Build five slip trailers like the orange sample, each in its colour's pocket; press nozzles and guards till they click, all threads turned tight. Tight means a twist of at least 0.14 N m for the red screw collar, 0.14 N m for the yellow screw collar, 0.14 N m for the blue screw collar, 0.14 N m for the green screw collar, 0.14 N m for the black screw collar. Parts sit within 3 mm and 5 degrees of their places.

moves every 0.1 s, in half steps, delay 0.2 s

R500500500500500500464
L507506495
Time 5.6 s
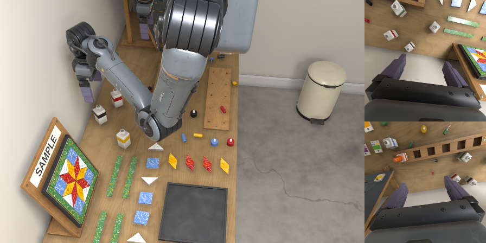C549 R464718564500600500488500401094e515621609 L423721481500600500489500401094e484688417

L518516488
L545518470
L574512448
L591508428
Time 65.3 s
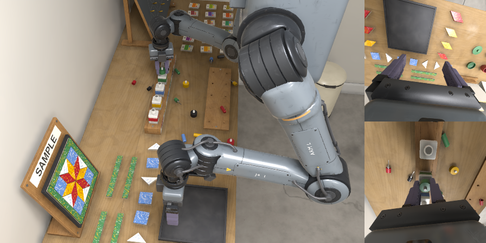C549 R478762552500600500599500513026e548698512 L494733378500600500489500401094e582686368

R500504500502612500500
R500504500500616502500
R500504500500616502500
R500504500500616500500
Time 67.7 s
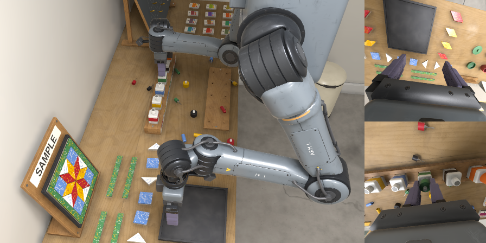C549 R478762552500600500515500599026e543698506 L494733378500600500489500401094e582686368

R500502500500548500500
hold
hold
R500502500502500500514
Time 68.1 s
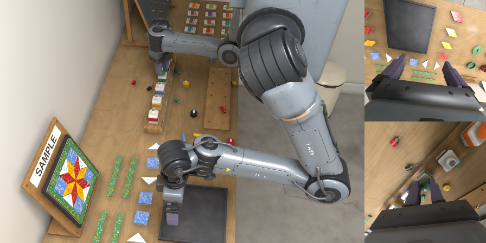C549 R478762552500600500568500573026e542698506 L494733378500600500489500401094e582686368

hold
R500502500500500500500
hold
hold
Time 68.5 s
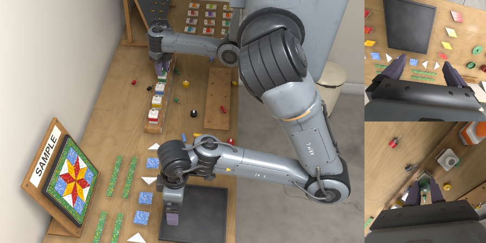C549 R478762552500600500569500573026e542698506 L494733378500600500489500401094e582686368

hold
hold
hold
hold
hold
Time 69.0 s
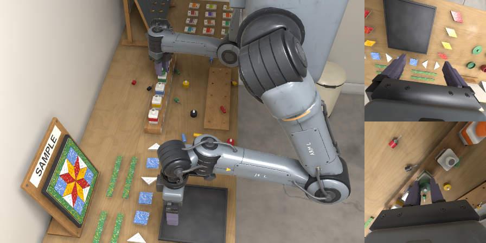C549 R478762552500600500569500572033e542698506 L494733378500600500489500401094e582686368

R498500500500492500500
R498500500500450500500
R500500500500408500500
R502500500500390500500
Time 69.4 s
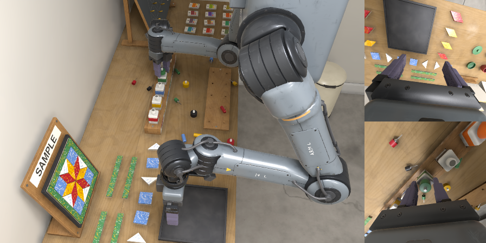C549 R477763552500600500563500578040e542698506 L494733378500600500489500401094e582686368

R500500500500386500500
R500500502500386500500
R500498502499388502500
R500500500498388500500
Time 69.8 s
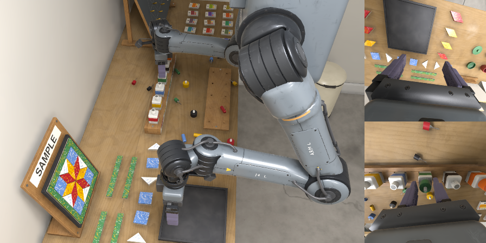C549 R477763552500600500483500599040e548698507 L494733378500600500489500401094e582686368

R500500498500388500500
R500500500500386500500
R500500498498386500500
R500500498498388500500
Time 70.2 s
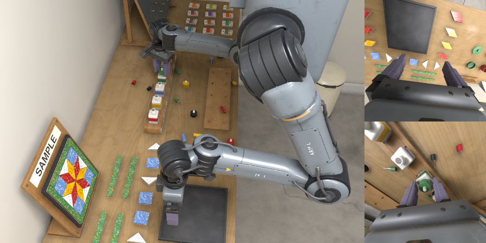C549 R477762552500600500413500550040e553698506 L494733378500600500489500401094e582686368

R500500500500388500500
R502500500500388500500
R500500500498386500500
R500500500498386500500
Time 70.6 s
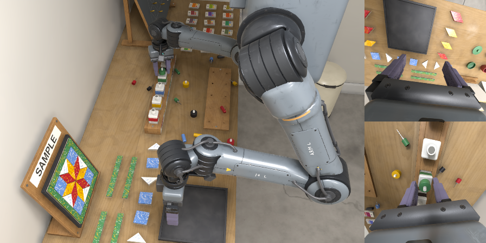C549 R477762552500600500406500465040e554698505 L494733378500600500489500401094e582686368

R500500500500388500500
R500500500500388500500
R500500500500386500500e485500514
R498498500500386500500
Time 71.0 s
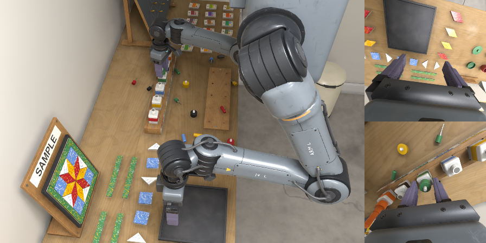C549 R478762552501600500467500405040e554698506 L494733378500600500489500401094e582686368

R500498502500388500500
R500500500498388500500
R500500500498388500500
R500500500500386500500
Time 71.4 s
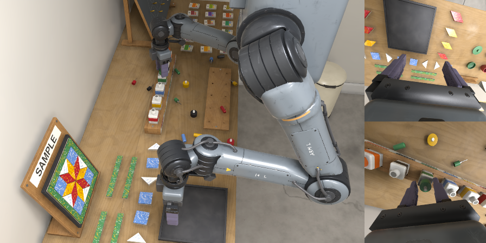C549 R478762552500600501552500415040e551698510 L494733378500600500489500401094e582686368

R500500500500386500500e491496523
R500500500500388500500e494496510
R500500498500388500500e499498502
R500500500500386500500e500500498
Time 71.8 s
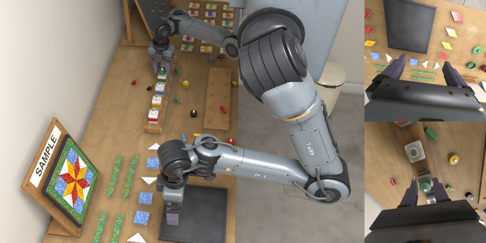C549 R478762552500600500599500486040e548698515 L494733378500600500489500401094e582686368

R500500500500386500500e500500498
R500500500500386500500e500500500
R500500500500388500500e500500500
R500500500500386500500e499500502
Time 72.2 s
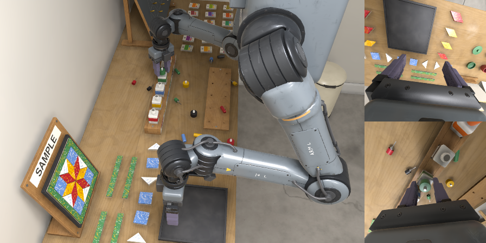C549 R478762552500600500574500567040e548698515 L494733378500600500489500401094e582686368

R500500500500388500500e498500509
R500500500500402500500
R500500500500420500500e495498514
R498500500500454500500
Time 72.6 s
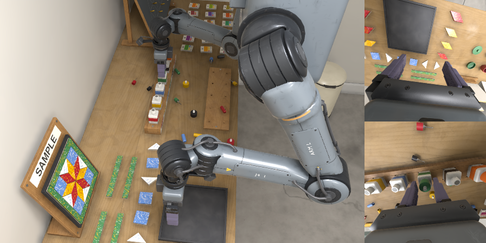C549 R478762552500600500498500600040e548697516 L494733378500600500489500401094e582686368

R500500498500486500500
hold
hold
R500500500500500500460
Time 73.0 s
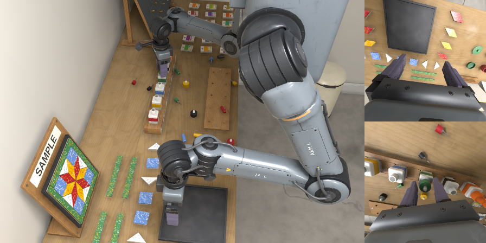C549 R477762552500600500468500595040e547697518 L494733378500600500489500401094e582686368

hold
hold
hold
hold
hold
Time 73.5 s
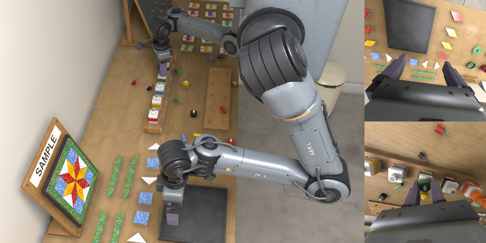C549 R477762552500600500468500595027e547697519 L494733378500600500489500401094e582686368

R500500500500508500500
R500502500500550500500
R500502500500592500500
R500502500500610500500
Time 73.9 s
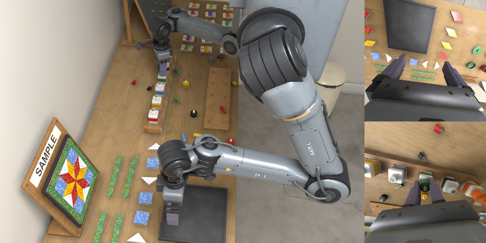C549 R477762552500600500476500597026e547697518 L494733378500600500489500401094e582686368

R500502500500614500500
R500502500500614502500
R500502500500614502500
R500502500500614502500
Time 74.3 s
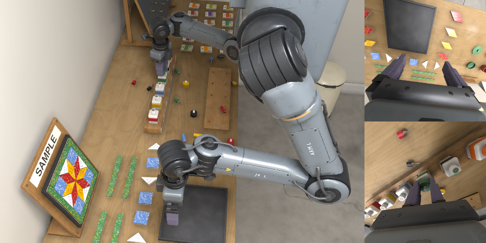C549 R478762552501600500556500583026e549698511 L494733378500600500489500401094e582686368

R498502500500614502500
R498502500500614500500
R498502500502614500500
R498502500502614501500
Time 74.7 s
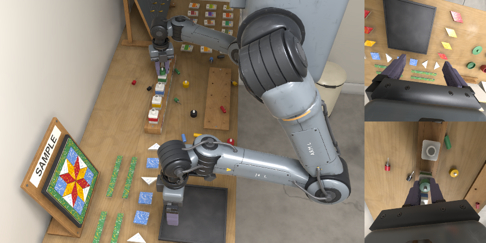C549 R478762552501600500600499510026e552698507 L494733378500600500489500401094e582686368

R500500500503612503500
R498500500500612502500
R498502500500614502500
R498500500502614500500
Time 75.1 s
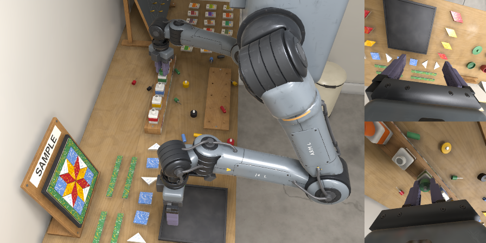C549 R478762552501600500572500430026e554698506 L494733378500600500489500401094e582686368

R499500502502612500500
R499502502500612502500
R500500502502612501500
R500500502502612500500e483500506
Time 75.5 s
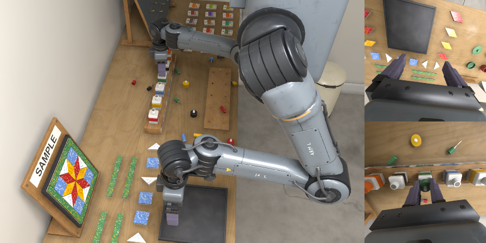C549 R478762552501600499492499400026e554698505 L494733378500600500489500401094e582686368

R499500502500612500500
R499500502502612500500
R500502502502612500500
R500502502500612500500
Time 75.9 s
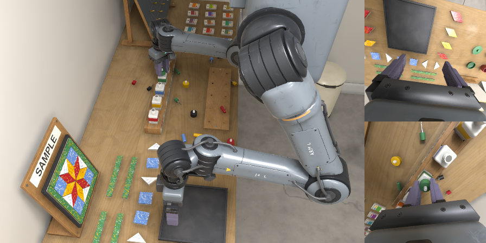C549 R478763552500600499418499443026e550698505 L494733378500600500489500401094e582686368

R500500502500612498500
R500500502501612498500
R500502502502612500500e485498499
R498502500500612500500e497500497
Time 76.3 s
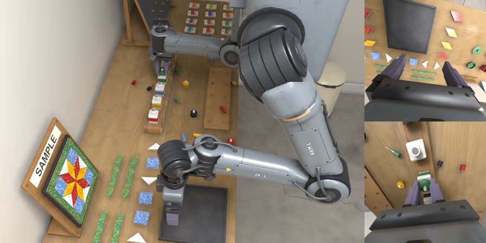C549 R478763552500600499403500526026e544698506 L494733378500600500489500401094e582686368

R500502502500612500500e501500496
R500502500500614500500e499500496
R500502502500612500500e499500496
R500502500500612500500e498500499
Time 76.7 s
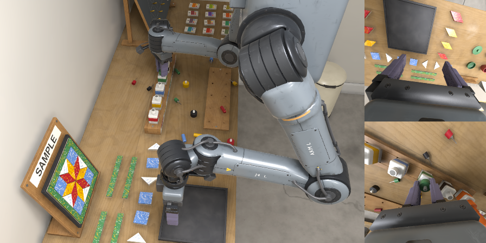C549 R477763552500600500458500591026e542698506 L494733378500600500489500401094e582686368

R500502500502610500500e497498497
R500500500502598500500e501500498
R499500502500580500500e503500497
R500500502500550500500
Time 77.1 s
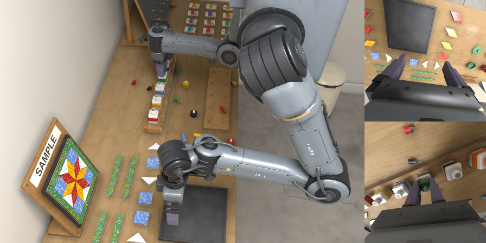C549 R478763552500600500540500592026e542698506 L494733378500600500489500401094e582686368

R500500502
hold
R500500502500504500500
hold
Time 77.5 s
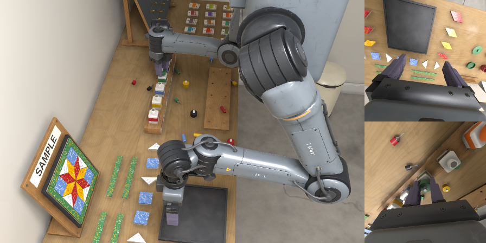C549 R477763552500600500564500577027e542697506 L494733378500600500489500401094e582685369

R500500502500502500517
hold
hold
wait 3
R500498500
